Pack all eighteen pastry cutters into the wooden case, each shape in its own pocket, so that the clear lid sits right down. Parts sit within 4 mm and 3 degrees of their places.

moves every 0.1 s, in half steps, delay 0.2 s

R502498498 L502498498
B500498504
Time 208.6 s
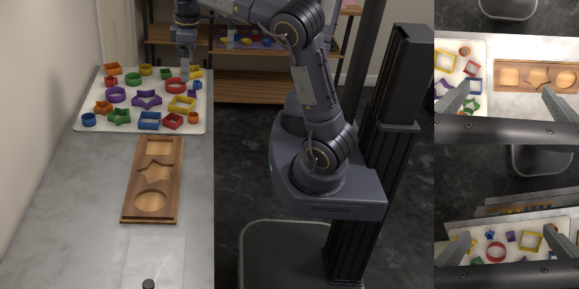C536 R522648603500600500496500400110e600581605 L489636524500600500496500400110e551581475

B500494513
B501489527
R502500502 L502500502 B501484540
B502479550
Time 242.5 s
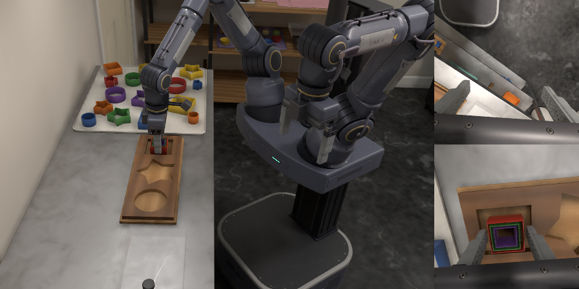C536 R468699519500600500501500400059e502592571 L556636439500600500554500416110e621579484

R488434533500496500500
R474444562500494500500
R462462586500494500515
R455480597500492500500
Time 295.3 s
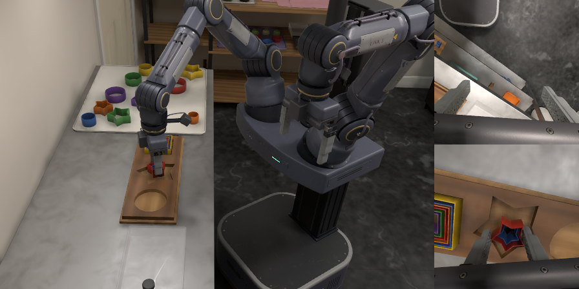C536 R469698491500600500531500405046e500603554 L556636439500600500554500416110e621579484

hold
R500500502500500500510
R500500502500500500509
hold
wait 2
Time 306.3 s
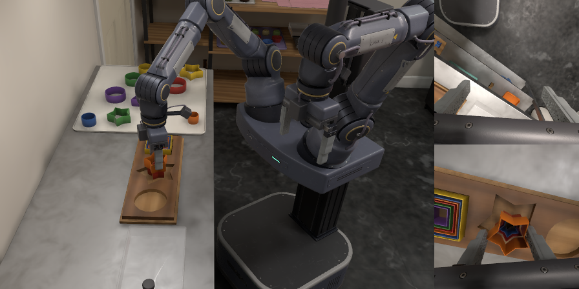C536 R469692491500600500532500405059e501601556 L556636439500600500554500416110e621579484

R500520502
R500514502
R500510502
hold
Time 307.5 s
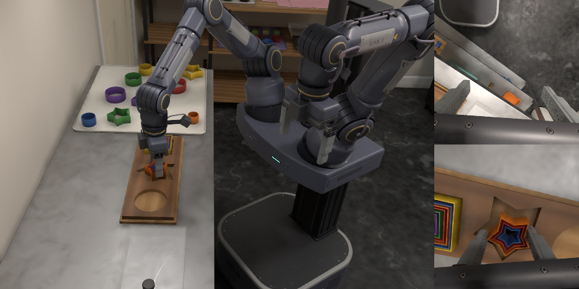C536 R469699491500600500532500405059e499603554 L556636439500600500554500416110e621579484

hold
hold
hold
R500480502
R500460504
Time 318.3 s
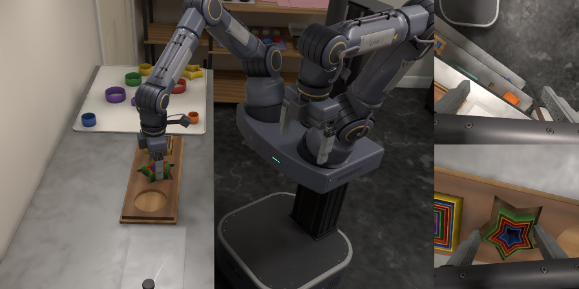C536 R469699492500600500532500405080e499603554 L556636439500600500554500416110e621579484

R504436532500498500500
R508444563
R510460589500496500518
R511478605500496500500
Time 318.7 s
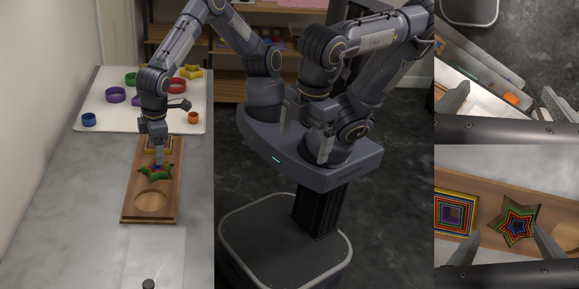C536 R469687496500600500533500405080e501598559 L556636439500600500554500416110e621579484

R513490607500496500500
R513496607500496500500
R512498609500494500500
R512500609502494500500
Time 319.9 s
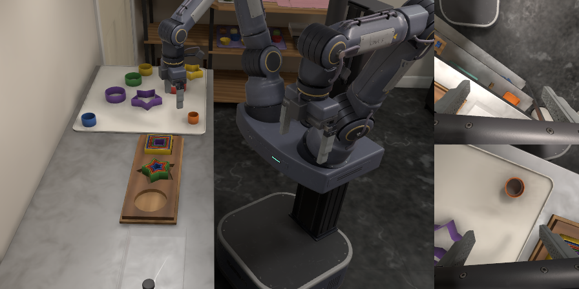C536 R477683565500600500544500410098e522580608 L556636439500600500554500416110e620579484

R513498607502494500500
R512498609502494500500
R513498605502494500500
R513500605502494500500
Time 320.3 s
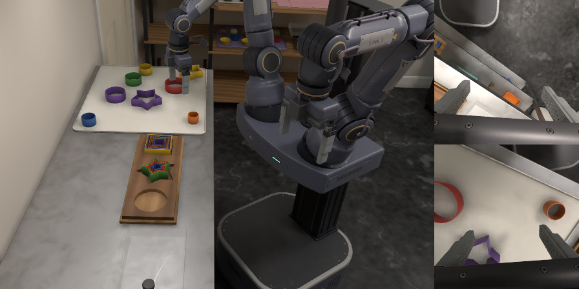C536 R479683588500600499548500412098e535579617 L556636439500600500554500416110e620579484

R513500605500494500500
R510498609500494500500
R511498607502496500500
R513500607502496500500
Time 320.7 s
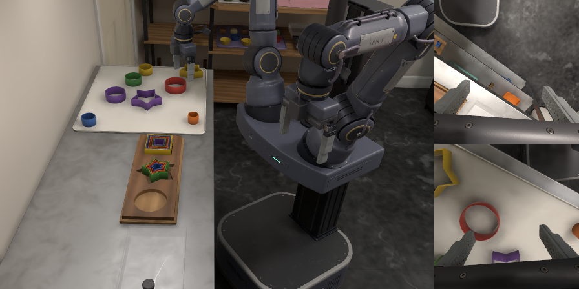C536 R482683611500600499552499414098e544579621 L556636439500600500554500416110e620579484

R513502607502496500500
R511510605502496500500
R511518601502496500500
R510532583502496500500
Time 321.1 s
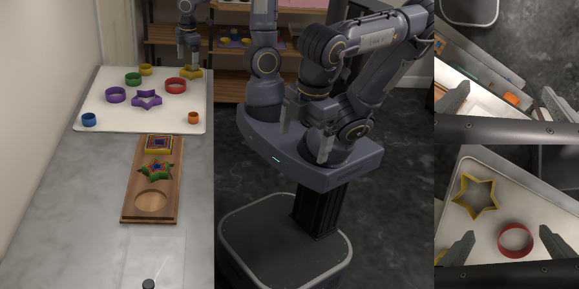C536 R484683634500600499554500416098e547579620 L556636439500600500554500416110e620579484

R506544561
R504542534502498500500
R503534516
R502518504
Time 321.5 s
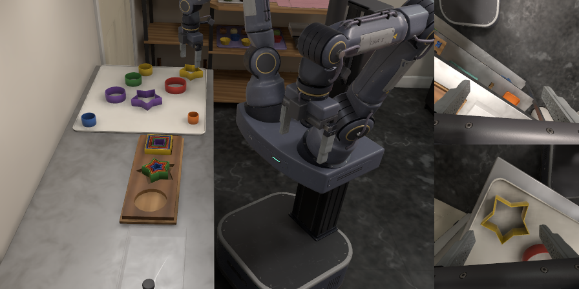C536 R486691650500600500556500417098e535579617 L556636439500600500554500416110e620579484

R502506500500500500500
R502498500
hold
R500500500
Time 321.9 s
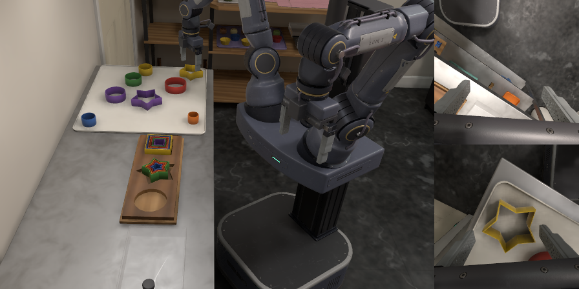C536 R486695651500600500557500418098e529580616 L556636439500600500554500416110e620579484

R502514498500498500500
R502526498
R502530500
R502524500
R502514500
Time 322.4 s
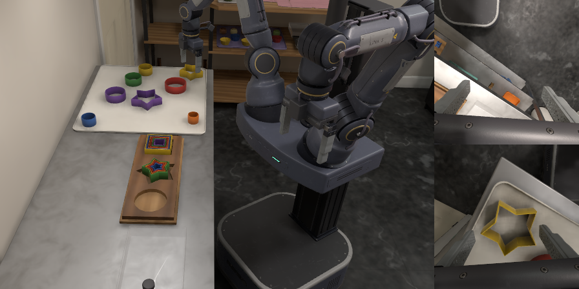C536 R486697651500600500557500418098e526581616 L556636439500600500554500416110e620579484

hold
hold
hold
hold
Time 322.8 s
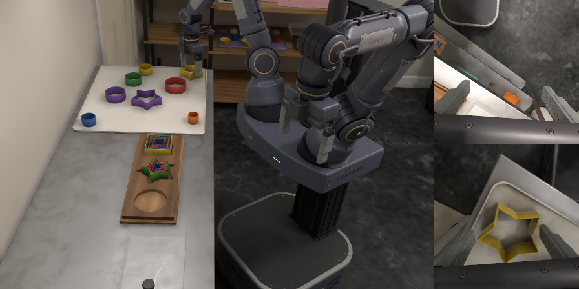C536 R486701651500600500557500418098e522582616 L556636439500600500554500416110e620579484

hold
hold
R502500498
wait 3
R500498500500500500480
hold
hold
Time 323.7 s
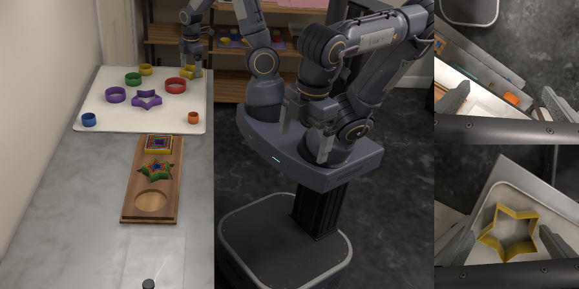C536 R486701650500600500557500418098e522582616 L556636439500600500554500416110e620579484

hold
hold
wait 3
R502482500
R502464500
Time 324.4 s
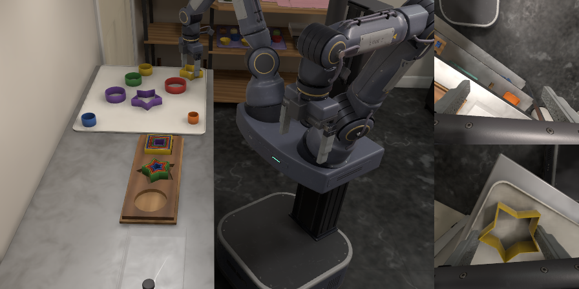C536 R486701650500600500557500418083e522582615 L556636439500600500554500416110e620579484

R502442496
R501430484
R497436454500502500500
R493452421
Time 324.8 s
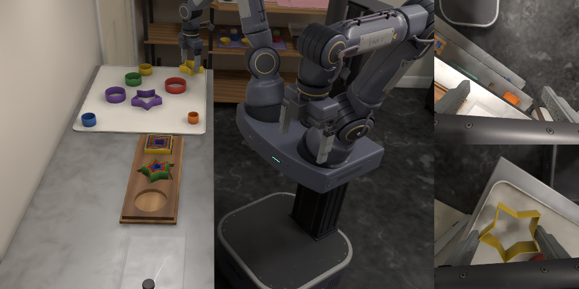C536 R486694650500600500557500418083e530580616 L556636439500600500554500416110e620579484

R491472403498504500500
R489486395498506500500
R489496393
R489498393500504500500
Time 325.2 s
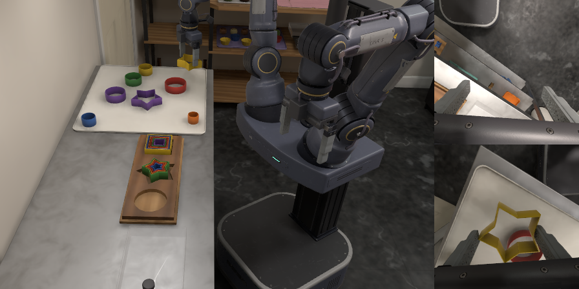C536 R484683635499600500556501417084e546579620 L556636439500600500554500416110e620579484

R489500395498506500500
R491500397498506500500
R489500393498506500500
R489500395498506500500
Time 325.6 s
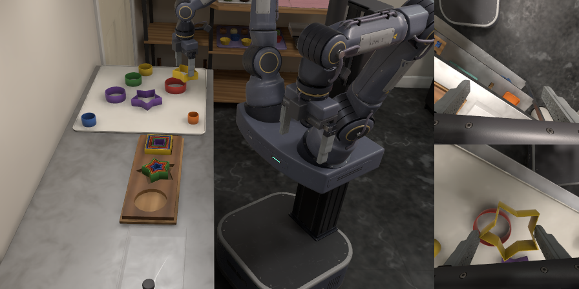C536 R482683613500600501553501415084e546579621 L556636439500600500554500416110e620579484

R489498395498508500500
R489498393498508500500
R491500397498506500500
R489500395500506500500
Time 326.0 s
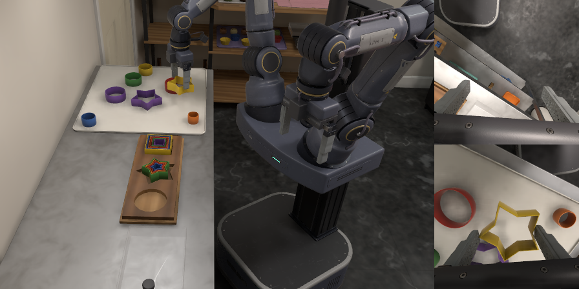C536 R479683589500600500548500412083e537579618 L556636439500600500554500416110e620579484

R489498397500506500500
R489498395498506500500
R491498393498508502500
R491498395498508502500
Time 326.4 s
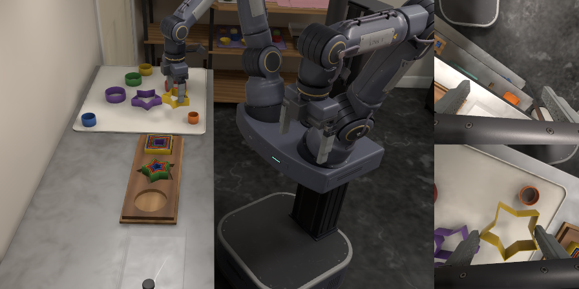C536 R477683567500600501544501410083e524580610 L556636439500600500554500416110e620579484

R489498395498506500500
R489500395498504500500
R491500397500506500500
R491498397500506500500
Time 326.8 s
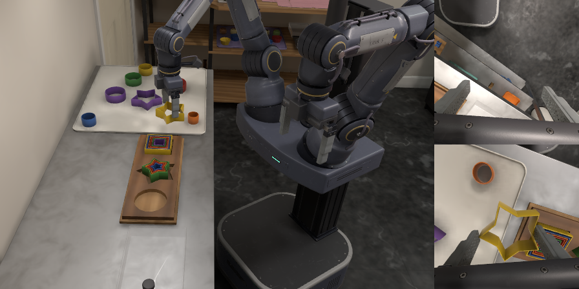C536 R474683543500600500539500408083e514582597 L556636439500600500554500416110e620579484

R489498397498504502500
R489500397498504502500
R489502399498504500500
R491504401498504500500
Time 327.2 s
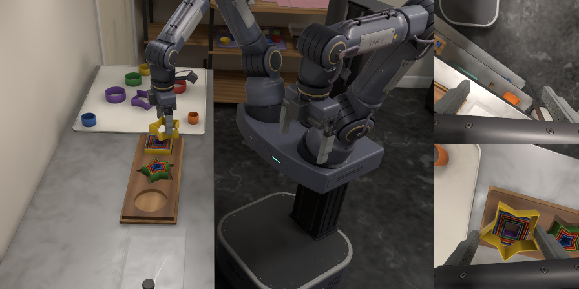C536 R472683521500600500536500407083e507587580 L556636439500600500554500416110e621579484

R492510413500504502500
R493516427
R495520452498502500500
R498520476
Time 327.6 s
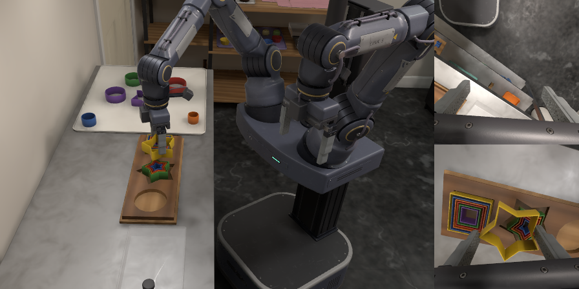C536 R470684499500600501533500405083e503595564 L556636439500600500554500416110e621579484

R499512492
hold
hold
hold
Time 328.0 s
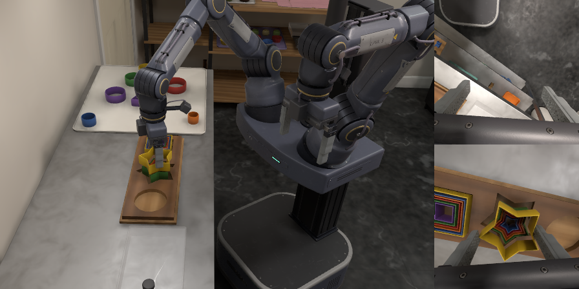C536 R469688492500600500532500405083e501600557 L556636439500600500554500416110e621579484

hold
hold
hold
R500498504
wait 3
R502504502
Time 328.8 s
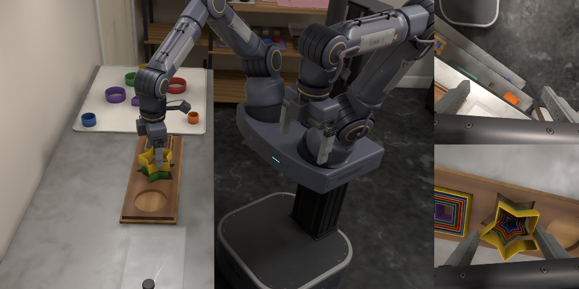C536 R469688492500600500532500405083e501599557 L556636439500600500554500416110e621579484

R502508502502498498500
R502514502
R502518502
R502524502
R500526502
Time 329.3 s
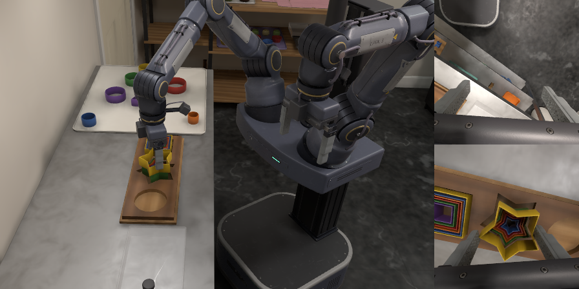C536 R469690492501600501533500406083e500601556 L556636439500600500554500416110e621579484

R500524504
R500518502
R502514502
R502510502
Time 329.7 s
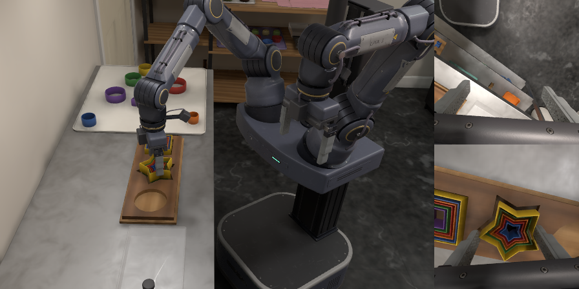C536 R469696492501600501533500406083e499602555 L556636439500600500554500416110e621579484

R500504502
hold
hold
R500502502500500500510
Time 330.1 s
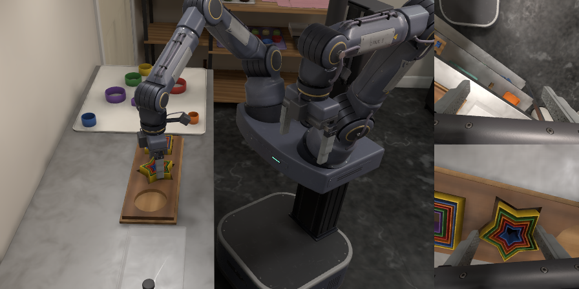C536 R469698492501600501533500405083e499603554 L556636439500600500554500416110e621579484

R500502502500500500509
hold
hold
hold
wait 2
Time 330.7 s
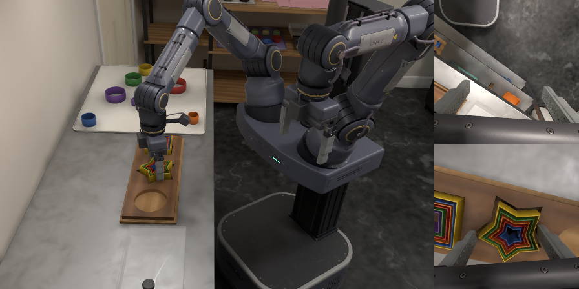C536 R469698492501600501533500405092e499603554 L556636439500600500554500416110e621579484

hold
R502482502
R502464504
R499446516
R494438536500502500500
R488446563
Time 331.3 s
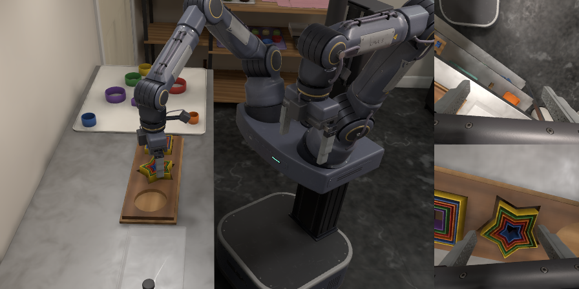C536 R469695492501600501533500406092e500602555 L556636439500600500554500416110e621579484

R484462587500504500517
R481478601
R481490603500504500500
R481498603500506500500
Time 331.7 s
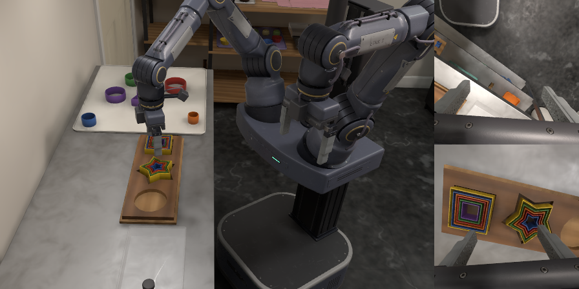C536 R467684504501600500531500405092e502594567 L556636439500600500554500416110e621579484

R479498605
R481498605500504500500
R481498603500506500500
R481500605500506500500
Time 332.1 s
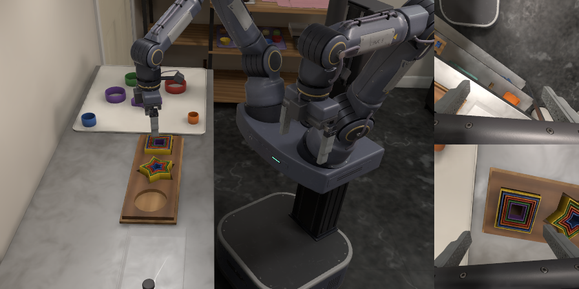C536 R462683527501600500528500404109e504588582 L556636439500600500554500416110e621579484

R481500603500506502500
R481498603502506502500
R479498605502506500500
R481500601500504500500
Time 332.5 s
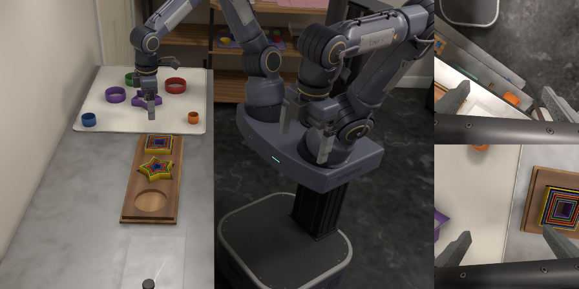C536 R458683549500600499524499403109e508585595 L556636439500600500554500416110e620579484

R481502603500504500500
R481508603500504500500
R481518597500504500500
R486534579502504500500
